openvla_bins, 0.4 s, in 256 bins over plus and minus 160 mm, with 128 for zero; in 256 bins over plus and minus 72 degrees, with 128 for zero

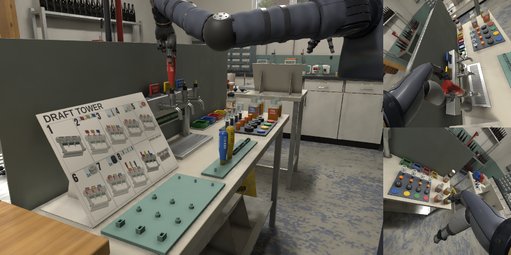R 632 -378 1422, 0 97 26, -65 -19 73, 96, tips 15 -12 123, 21 106 124, 4 106 125, -13 107 122, -28 104 102. L -77 -256 1091, 1 97 26, -5 26 -96, 34, tips 15 -23 124, 24 -72 125, 6 -71 125, -10 -43 56, -22 -42 51. Base. Camera 1233, 0 -97 -26

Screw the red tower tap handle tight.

128 128 128 128 128 128 255 128 128 128 128 128 128 128 128 128 128 128 128 128 128 128 129 129 128 127 55 108 100 128 129 128 128 128 128 128 127 128 128 131 133 128 129 131 128 128 128
